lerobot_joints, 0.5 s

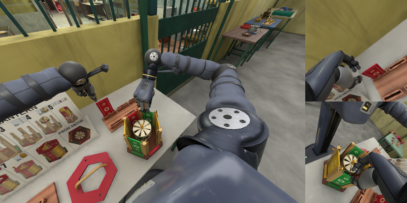R joints 63 70 -57 119 124 -87 -68, 348 -233 208, -3 4 -100, -45 89 5, 14, tips 15 32 124, 24 61 126, 7 61 125, -10 40 66, -21 39 59. L joints 97 8 -94 86 62 -81 81, 581 -65 215, -3 1 -100, -100 1 3, 16, tips 15 -31 124, 23 -62 125, 6 -63 126, -10 -40 66, -21 -39 59. Torso joints 647. Base. Camera 109 -53 596, 49 -44 -75, -66 -75 0
{"right_j1.pos": 63.5, "right_j2.pos": 70.5, "right_j3.pos": -57.1, "right_j4.pos": 119.1, "right_j5.pos": 123.7, "right_j6.pos": -87.2, "right_j7.pos": -68.2, "right_grip.pos": 14, "right_thumb_x.pos": 14.7, "right_thumb_y.pos": 32.4, "right_thumb_z.pos": 124.3, "right_index_x.pos": 23.6, "right_index_y.pos": 61.4, "right_index_z.pos": 125.7, "right_middle_x.pos": 6.5, "right_middle_y.pos": 61.1, "right_middle_z.pos": 125.1, "right_ring_x.pos": -9.7, "right_ring_y.pos": 40.4, "right_ring_z.pos": 65.9, "right_little_x.pos": -21.0, "right_little_y.pos": 39.5, "right_little_z.pos": 59.3, "left_j1.pos": 96.6, "left_j2.pos": 7.6, "left_j3.pos": -93.8, "left_j4.pos": 85.8, "left_j5.pos": 62.1, "left_j6.pos": -81.0, "left_j7.pos": 80.8, "left_grip.pos": 17, "left_thumb_x.pos": 14.8, "left_thumb_y.pos": -31.3, "left_thumb_z.pos": 124.3, "left_index_x.pos": 23.4, "left_index_y.pos": -62.3, "left_index_z.pos": 125.0, "left_middle_x.pos": 6.0, "left_middle_y.pos": -62.7, "left_middle_z.pos": 125.5, "left_ring_x.pos": -9.7, "left_ring_y.pos": -40.3, "left_ring_z.pos": 65.8, "left_little_x.pos": -21.3, "left_little_y.pos": -39.0, "left_little_z.pos": 59.3, "t1.pos": 647.2, "forward.pos": 0.0, "left.pos": 0.0, "turn_left.pos": 0.0}

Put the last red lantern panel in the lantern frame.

{"right_j1.pos": 63.4, "right_j2.pos": 70.6, "right_j3.pos": -57.1, "right_j4.pos": 119.0, "right_j5.pos": 123.7, "right_j6.pos": -87.2, "right_j7.pos": -68.4, "right_grip.pos": 14, "right_thumb_x.pos": 14.8, "right_thumb_y.pos": 32.1, "right_thumb_z.pos": 124.3, "right_index_x.pos": 23.6, "right_index_y.pos": 61.4, "right_index_z.pos": 125.7, "right_middle_x.pos": 6.5, "right_middle_y.pos": 60.6, "right_middle_z.pos": 125.0, "right_ring_x.pos": -9.8, "right_ring_y.pos": 40.4, "right_ring_z.pos": 65.7, "right_little_x.pos": -20.7, "right_little_y.pos": 39.5, "right_little_z.pos": 59.3, "left_j1.pos": 95.4, "left_j2.pos": 2.2, "left_j3.pos": -95.3, "left_j4.pos": 79.4, "left_j5.pos": 61.1, "left_j6.pos": -79.9, "left_j7.pos": 82.6, "left_grip.pos": 17, "left_thumb_x.pos": 14.6, "left_thumb_y.pos": -31.2, "left_thumb_z.pos": 124.3, "left_index_x.pos": 23.4, "left_index_y.pos": -62.4, "left_index_z.pos": 125.0, "left_middle_x.pos": 6.0, "left_middle_y.pos": -62.7, "left_middle_z.pos": 125.6, "left_ring_x.pos": -10.5, "left_ring_y.pos": -40.3, "left_ring_z.pos": 65.4, "left_little_x.pos": -21.0, "left_little_y.pos": -39.0, "left_little_z.pos": 58.6, "t1.pos": 647.7, "forward.pos": -0.1, "left.pos": 0.0, "turn_left.pos": 0.0}
